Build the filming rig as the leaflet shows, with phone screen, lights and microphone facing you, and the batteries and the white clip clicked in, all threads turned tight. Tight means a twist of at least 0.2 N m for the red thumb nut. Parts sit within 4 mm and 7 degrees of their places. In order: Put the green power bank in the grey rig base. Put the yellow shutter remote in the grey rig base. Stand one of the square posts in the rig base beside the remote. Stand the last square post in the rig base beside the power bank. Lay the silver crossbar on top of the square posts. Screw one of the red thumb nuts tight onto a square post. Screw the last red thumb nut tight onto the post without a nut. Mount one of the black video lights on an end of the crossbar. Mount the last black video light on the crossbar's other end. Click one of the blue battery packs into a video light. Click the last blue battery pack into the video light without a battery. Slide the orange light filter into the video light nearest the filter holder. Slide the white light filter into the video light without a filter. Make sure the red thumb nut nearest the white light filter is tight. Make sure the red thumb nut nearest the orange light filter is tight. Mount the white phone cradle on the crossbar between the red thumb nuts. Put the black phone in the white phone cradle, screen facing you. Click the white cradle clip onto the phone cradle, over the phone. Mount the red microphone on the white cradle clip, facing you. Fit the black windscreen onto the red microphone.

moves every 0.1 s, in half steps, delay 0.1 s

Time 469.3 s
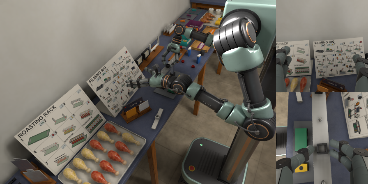C544 R533703527463587468418486556031t500475646i512523646m488523646e623660506 L487651438419518556559511580126t500575645i512426647m488426647e597650357

R509470501503498500500
R533474509506496499500
R560490516511492498500t500496500i500504500m500504500
R583506524513490499500
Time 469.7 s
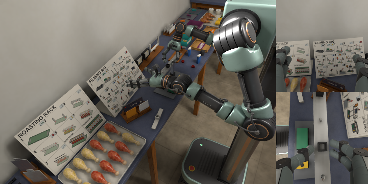C544 R538698529464588470417485554031t500475646i512524646m488523646e629660508 L487651438419518556559511580126t500575645i512426647m488426647e597650357

R595512533513490499500
R601522537516486499500
R594530537517484497500
R588542542519482494500
